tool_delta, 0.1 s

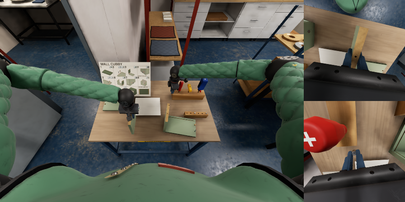R 168 748 621, 0 100 0, 16 0 -99, 11. L -133 679 352, 0 100 -1, -100 0 3, 16. Base. Head 0 54. Camera 857, 0 82 57, 100 0 0

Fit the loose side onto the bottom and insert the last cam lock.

R508503437500500500489 L501499444500500500484 B500500500
